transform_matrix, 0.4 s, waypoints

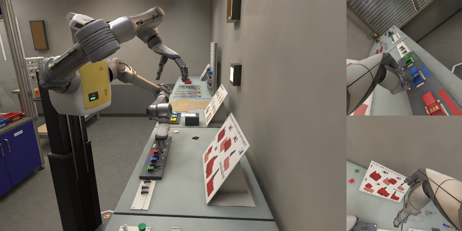R 541 -24 1334, 0 0 -100, 100 0 0, 104, tips 9 -10 133, 25 112 135, 7 113 135, -11 113 131. L 431 72 919, 1 -4 -100, -23 97 -4, 0, tips 17 -38 134, 18 -60 136, 7 -49 68, -12 -46 60. Base. Camera 878 -979 1475, -31 90 -30, 95 32 -3
right matrix: 0.000 1.000 -0.003 0.541 1.000 0.000 -0.002 -0.024 -0.002 -0.003 -1.000 1.334; gripper: 0.104; thumb: 0.009 -0.010 0.133; index: 0.025 0.112 0.135; middle: 0.007 0.113 0.135; ring: -0.011 0.113 0.131
left matrix: -0.974 -0.227 0.007 0.431 -0.227 0.973 -0.043 0.072 0.003 -0.043 -0.999 0.919; gripper: 0.000; thumb: 0.017 -0.038 0.134; index: 0.018 -0.060 0.136; middle: 0.007 -0.049 0.068; ring: -0.012 -0.046 0.060
base: 0.000 0.000 0.000

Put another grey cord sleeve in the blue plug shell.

right matrix: 0.000 1.000 -0.002 0.541 1.000 0.000 -0.001 -0.023 -0.001 -0.002 -1.000 1.334
left matrix: -0.974 -0.227 0.007 0.431 -0.227 0.973 -0.043 0.072 0.003 -0.043 -0.999 0.911; thumb: 0.016 -0.047 0.132; index: 0.019 -0.052 0.132
